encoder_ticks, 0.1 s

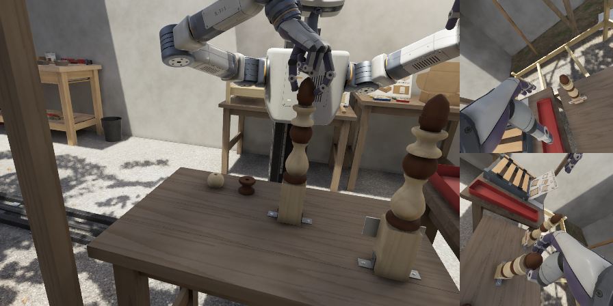R joints 106 38 -77 94 104 -75 2, 544 -79 1058, -1 -1 -100, 53 85 -1, 39, tips 15 20 124, 24 74 125, 7 74 125, -10 40 62, -22 39 56. L joints 122 36 -78 78 84 -98 42, 588 194 1197, 0 0 -100, -100 0 0, 96, tips 15 12 123, 21 -106 124, 4 -106 125, -13 -107 122, -28 -104 102. Torso joints 549. Base. Camera 1185 -204 1131, -93 -6 -35, -8 100 4
3251,2482,1177,3113,3229,1191,2067,39,15,20,124,24,74,125,7,74,125,-10,40,62,-22,39,56,3437,2453,1163,2940,3006,930,2526,96,15,12,123,21,-106,124,4,-106,125,-13,-107,122,-28,-104,102,549,0,0,2048

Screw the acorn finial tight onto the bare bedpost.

3197,2415,1237,2953,3398,1065,1641,33,15,22,124,23,72,125,7,72,125,-10,40,66,-21,39,60,3437,2453,1163,2940,3006,929,2525,96,15,12,123,21,-106,124,4,-106,125,-13,-107,122,-28,-104,102,549,0,0,2048
